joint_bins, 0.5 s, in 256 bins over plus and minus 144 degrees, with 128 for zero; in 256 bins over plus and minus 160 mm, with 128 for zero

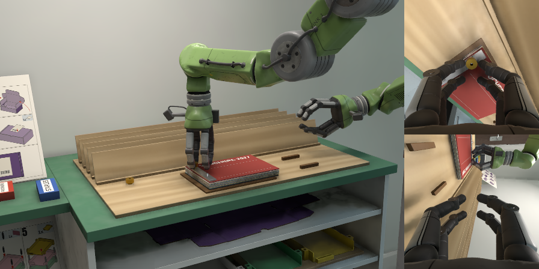R joints 14 -22 46 42 -132 101 33, 445 -37 931, 26 94 -21, 1 22 98, 19, tips 18 -17 147, 18 17 147, -18 17 147, -18 -18 147. L joints 17 -25 58 57 145 110 -89, 423 304 874, 0 0 -100, 81 -59 0, 23, tips 18 19 146, 18 -19 147, -18 -19 147, -18 19 147. Torso joints 847. Base. Camera -649 799 1257, 88 -41 -25, -43 -90 -3

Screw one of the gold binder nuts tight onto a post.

128 128 128 128 128 128 128 38 128 128 128 128 128 128 128 128 128 128 128 128 128 128 128 128 128 128 128 38 128 128 128 128 126 128 128 133 128 128 123 128 128 128 128 128
